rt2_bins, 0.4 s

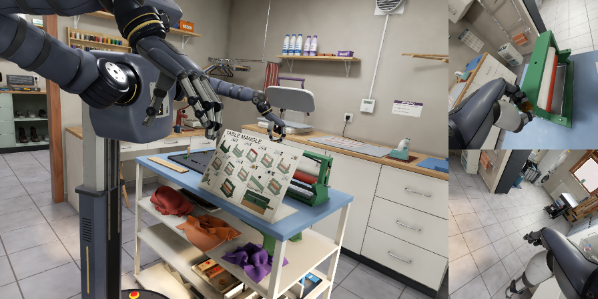R 391 -443 417, 0 0 -100, 100 0 0, 96, tips 15 -12 123, 21 106 124, 4 106 125, -13 107 122, -28 104 102. L 478 520 228, 1 0 -100, -99 -14 -1, 14, tips 22 -33 123, 23 -66 126, 5 -58 124, -10 -40 59, -21 -41 54. Base. Camera 579 -873 499, -24 94 -24, 96 27 10

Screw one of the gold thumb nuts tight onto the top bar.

0 128 128 128 128 128 128 0 128 128 128 128 128 128 128 128 128 128 128 128 128 128 128 129 128 128 128 127 116 255 127 129 129 128 129 128 128 126 130 128 127 127 128 127 126 128 128 128
